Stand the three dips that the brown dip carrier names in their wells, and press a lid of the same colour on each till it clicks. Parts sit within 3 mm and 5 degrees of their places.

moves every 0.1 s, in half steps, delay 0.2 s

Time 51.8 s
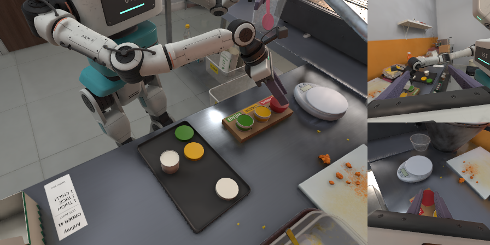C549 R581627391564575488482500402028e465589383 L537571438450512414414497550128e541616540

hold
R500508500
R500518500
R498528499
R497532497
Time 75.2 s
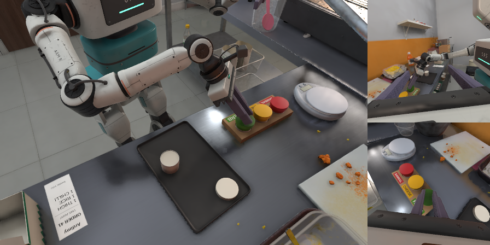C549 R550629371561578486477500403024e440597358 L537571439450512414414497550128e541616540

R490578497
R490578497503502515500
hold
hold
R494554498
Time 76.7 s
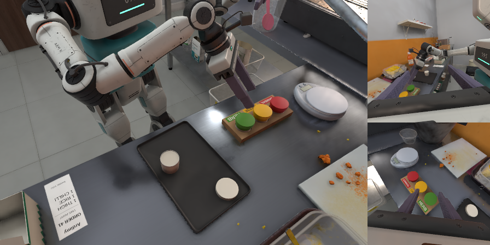C549 R548610377559579485476500403068e444587359 L538571438450512414414497550128e541616540

R500496503
hold
hold
hold
hold
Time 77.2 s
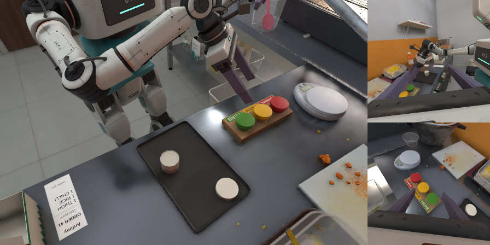C549 R547607379560579485476500403089e444585359 L537571438450512414414497550128e541616540

hold
hold
hold
hold
hold
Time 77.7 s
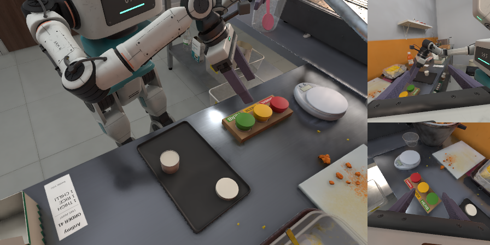C549 R547607379560579485476500403089e444585359 L537571438450512414414497550128e541616540

hold
hold
hold
hold
hold
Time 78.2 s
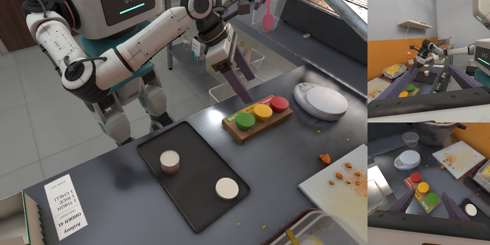C549 R547607379560579485476500403089e444585359 L537571438450512414414497550128e541616540

done
